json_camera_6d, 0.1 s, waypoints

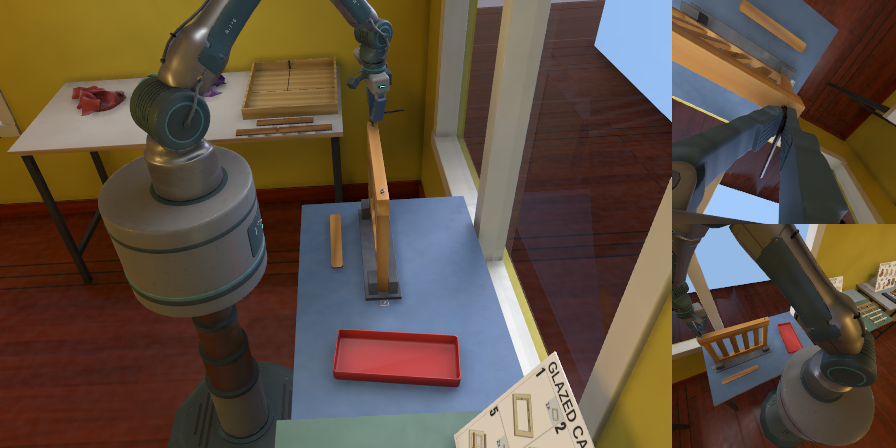R 112 -303 1549, 7 75 65, -26 -62 74, 4. Camera 1119, -6 -77 -64
{"arm": {"position": [0.112, -0.303, 1.549], "rotation": [-0.963, 0.220, -0.155, -0.260, -0.619, 0.741], "gripper": 0.004}}

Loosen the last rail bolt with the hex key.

{"arm": {"position": [0.108, -0.305, 1.552], "rotation": [-0.622, 0.539, -0.568, -0.781, -0.373, 0.500], "gripper": 0.000}}
